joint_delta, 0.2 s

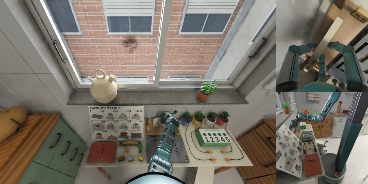R joints 2 22 73 31 -47 141, 621 41 97, 24 11 -96, -87 -41 -26, 36, tips 0 -26 152, 23 13 152, -23 13 152. Torso joints 723. Base. Head 25 43. Camera 105 35 884, 66 31 -68, 42 -91 0

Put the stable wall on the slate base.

R500500500500500500493t500505500i496498500m504498500
